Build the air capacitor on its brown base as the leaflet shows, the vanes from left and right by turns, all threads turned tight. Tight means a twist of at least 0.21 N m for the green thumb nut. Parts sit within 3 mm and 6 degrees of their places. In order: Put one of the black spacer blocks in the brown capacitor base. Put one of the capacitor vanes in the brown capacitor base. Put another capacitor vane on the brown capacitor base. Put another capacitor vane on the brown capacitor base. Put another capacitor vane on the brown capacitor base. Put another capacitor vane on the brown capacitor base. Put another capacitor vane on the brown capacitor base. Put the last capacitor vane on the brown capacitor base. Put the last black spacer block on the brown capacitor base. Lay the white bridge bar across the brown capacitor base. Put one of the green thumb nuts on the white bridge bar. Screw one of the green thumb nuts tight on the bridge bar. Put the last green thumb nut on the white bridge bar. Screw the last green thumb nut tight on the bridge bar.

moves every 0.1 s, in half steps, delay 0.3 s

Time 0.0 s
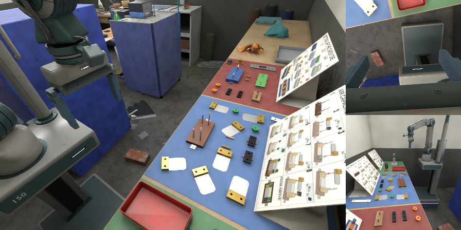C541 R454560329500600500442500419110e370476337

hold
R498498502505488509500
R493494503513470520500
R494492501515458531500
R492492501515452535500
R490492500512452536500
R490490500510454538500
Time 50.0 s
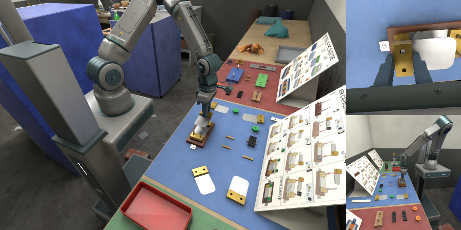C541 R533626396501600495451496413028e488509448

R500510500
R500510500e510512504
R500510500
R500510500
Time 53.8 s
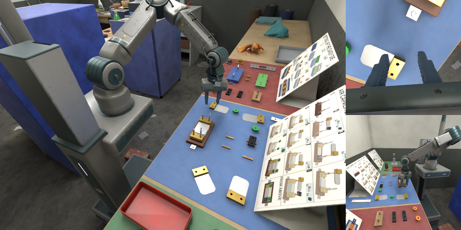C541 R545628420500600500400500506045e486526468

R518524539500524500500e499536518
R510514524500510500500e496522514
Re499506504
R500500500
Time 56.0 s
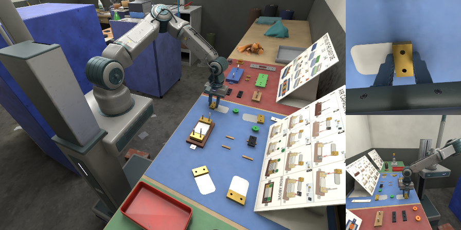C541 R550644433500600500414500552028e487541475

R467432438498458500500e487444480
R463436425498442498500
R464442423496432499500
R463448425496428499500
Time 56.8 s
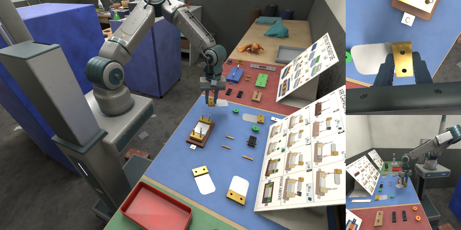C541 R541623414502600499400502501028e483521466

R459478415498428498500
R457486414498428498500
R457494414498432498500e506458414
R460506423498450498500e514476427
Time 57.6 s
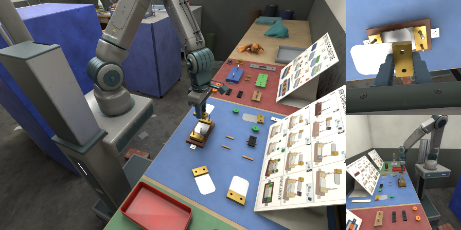C541 R524614380506600502446505416028e484497434

hold
hold
R500498502
hold
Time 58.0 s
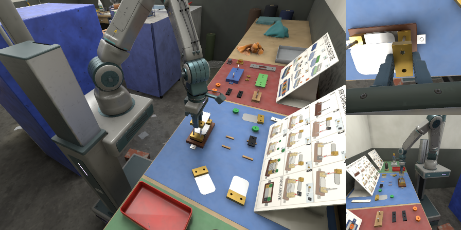C541 R521618373506600502451504413028e488498428

hold
R500500500
R500506500
R500510500500498500500
R500510500
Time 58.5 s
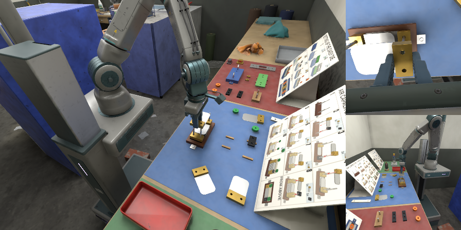C541 R521618373506600502451504413028e488498428

R500510500
R500510500
R500510500
R500510500
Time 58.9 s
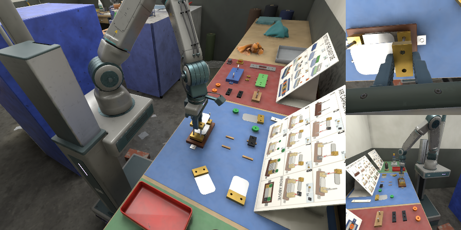C541 R521620373506600502452504412028e489499428

R498510500
R498510500
R498510500
R498512500
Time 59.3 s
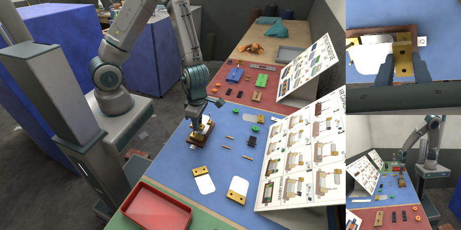C541 R521622373506600502452504412028e491500427

R498512500500500502500
R498510500499500504500
R500510500499500508500
R500510502497500508500
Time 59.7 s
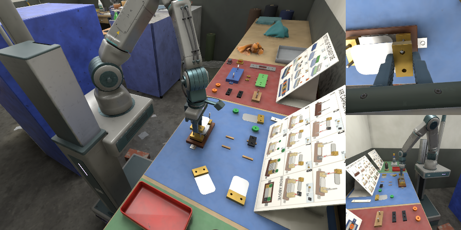C541 R521625373506600502452505412028e492501426

R502510502497500508500
R500510500
R500510500
R500510500
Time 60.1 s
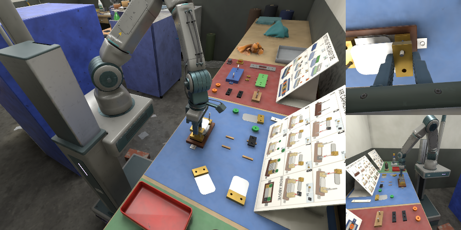C541 R521627373502600500452501412028e495504428

R500510500
R500510500
R500510500
R500510500
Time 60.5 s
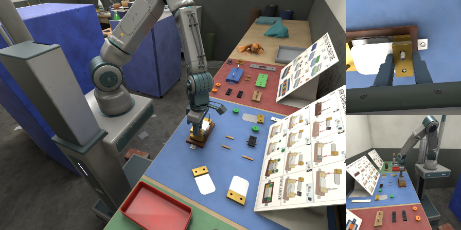C541 R521630373500600500452500412028e497506428

R500510500
R500510500
R500510500
R500510500
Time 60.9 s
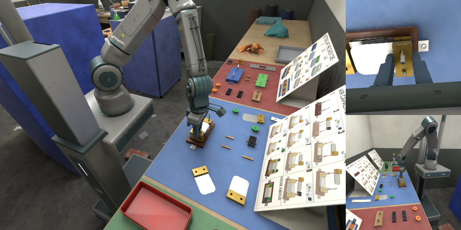C541 R521632373500600500452500412028e499508427

hold
hold
R500498500
hold
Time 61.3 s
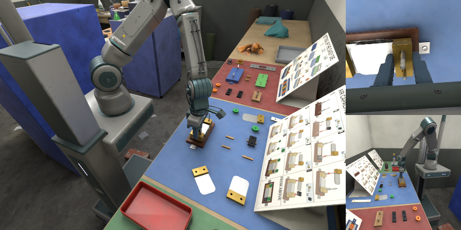C541 R521634373500600500452500412028e500509427

hold
hold
R500500500500500500514
hold
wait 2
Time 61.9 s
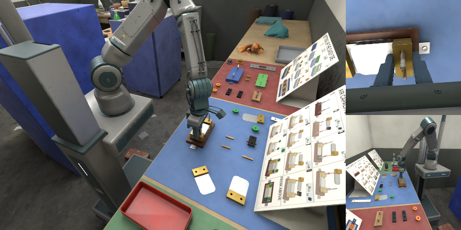C541 R521634373500600500452500412030e500509427

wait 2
R500476500
R500448500
R499416496500496500500
R497404483500488500503
R496436447500468500500e476470470
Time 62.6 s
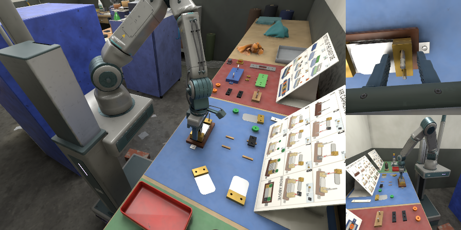C541 R521633373500600500452500412042e499508427

R496488412500448502500
R498536394500438502500
R496562396500436500500
R493574402500438500500
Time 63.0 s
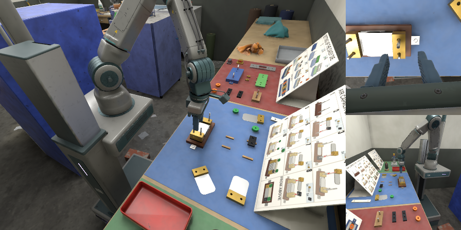C541 R520616369501600500462500407045e490499426

R496574410498442500500e547548398
R497560429498462500500e534542424
R498540451500482500500e520532449
R498520475e508516473
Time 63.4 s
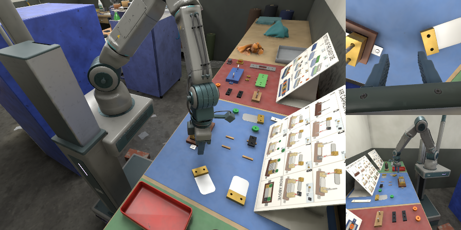C541 R520627347500600500507501400045e500504404

R499506492e503504492
hold
hold
R500516500498498500500
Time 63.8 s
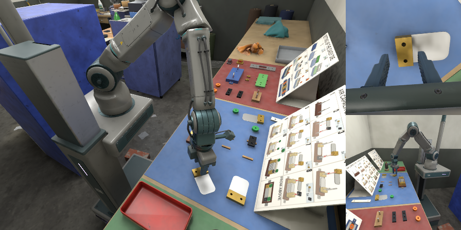C541 R519637335499600501526501403045e505512391

R500530498
R500534498500498500500
R500528500
R500516500
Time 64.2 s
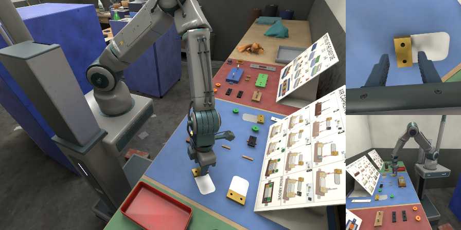C541 R519638336500600500526500403045e506512391

hold
hold
R500500500500500500470
hold
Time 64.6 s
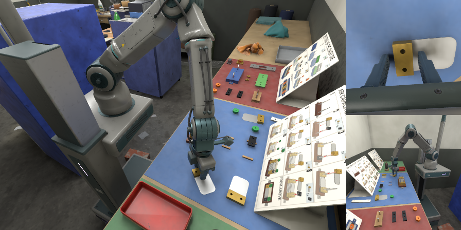C541 R519644335500600500527500404045e508515388

hold
hold
hold
hold
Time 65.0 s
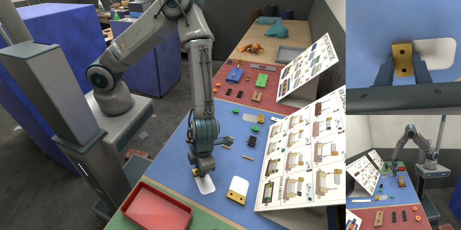C541 R520644335500600500527500404028e508515388

R500478502
R501454508500502500500
R509436536498512498500
R516430567498522498500e470454584
R521428586498532498500e466456602
R522432593498540498500e459462603
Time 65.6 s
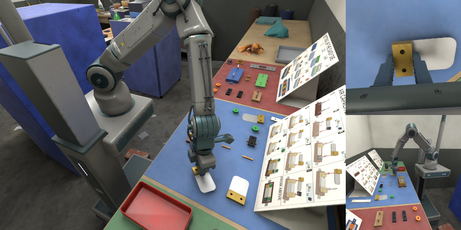C541 R520639336500600500527500404028e506512390

R521438595498544498500e453468602
R523442599498546498500e451476602
R524452603498546498500e451484602
R524464605498546498500e454496600
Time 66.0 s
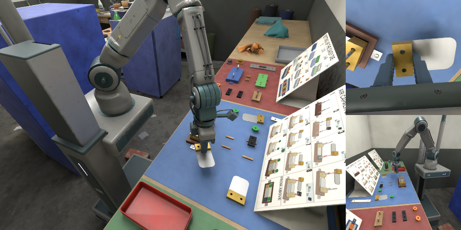C541 R523625352502600498504498400028e498503410

R524478607498544498500e458508597
R524492605498540498500
R520506588498528500500
R516516567500514500500
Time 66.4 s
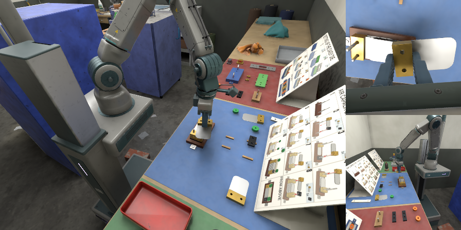C541 R528614374502600496471496404028e488499432

R510522542
R506522523
R503514509
R502504502
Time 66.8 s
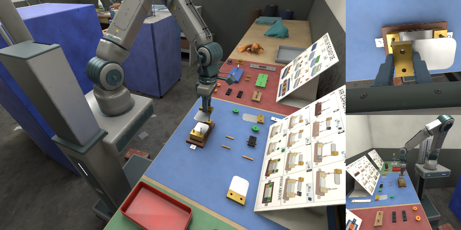C541 R532615393501600494451495413028e483503447

hold
hold
R500502500
R500506500498500500500
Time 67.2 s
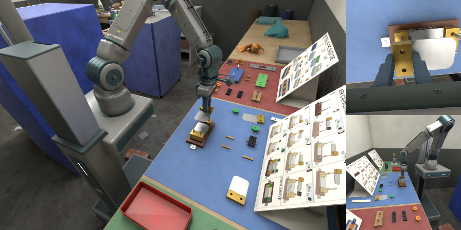C541 R533618396502600494451496413028e484505448

R500510500
R500510500
R500510500
R500510500
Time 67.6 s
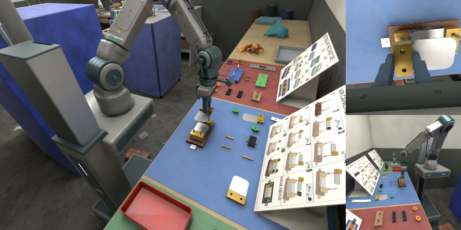C541 R533619396502600493451495413028e484505448

R500510502
R500510502
R500510502
R500512502
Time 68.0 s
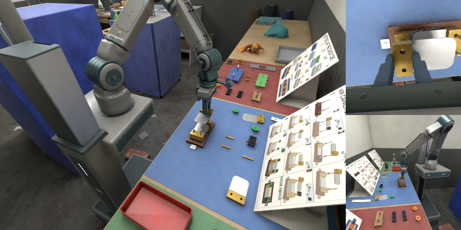C541 R533622396502600493451495413028e485506448

R498512502
R498510502
R498510502502500502500e510512504
R498512502506500503500
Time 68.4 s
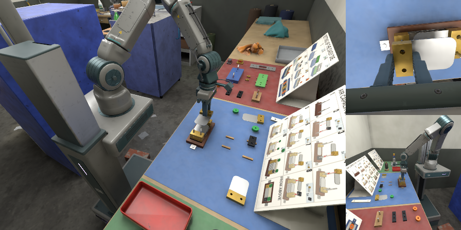C541 R533624396502600493451495413028e487507448

R498512500508500503500
R500510500508500503500
R500510500506500503500
R500510500504500501500
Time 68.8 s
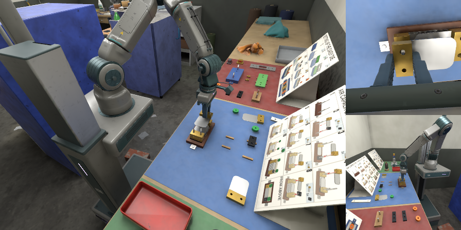C541 R533627396501600495451496413028e489509448

R500510500
R498510500
R500510500
R500510500
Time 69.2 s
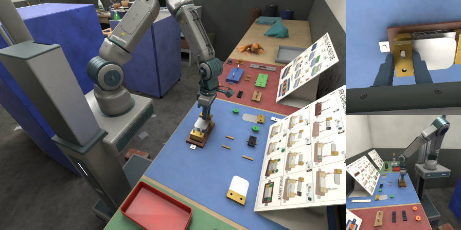C541 R533629396500600499451499413028e492510445

R500510500
R498510500
R500508500
hold
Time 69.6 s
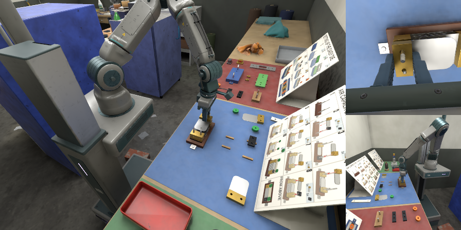C541 R533632396500600499451499413028e493511445

hold
R500502500500500500514
hold
hold
